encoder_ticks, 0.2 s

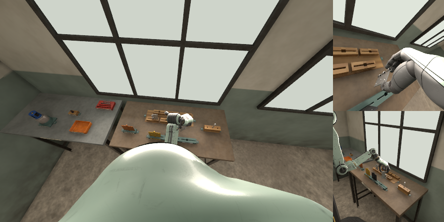R joints 20 -2 113 -27 -86 41, 476 -229 993, -4 -2 -100, 42 -91 0, 47, tips 20 23 148, 31 89 150, 8 88 149, -13 51 69. Torso joints 826. Base. Camera 100 -14 1795, 55 -11 -83, -19 -98 0
2273,2028,3337,1739,1075,2510,47,20,23,148,31,89,150,8,88,149,-13,51,69,826,0,0,2048

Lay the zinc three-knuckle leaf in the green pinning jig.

2250,2042,3322,1654,952,2705,32,21,29,148,30,85,149,8,85,149,-13,50,70,826,0,0,2048
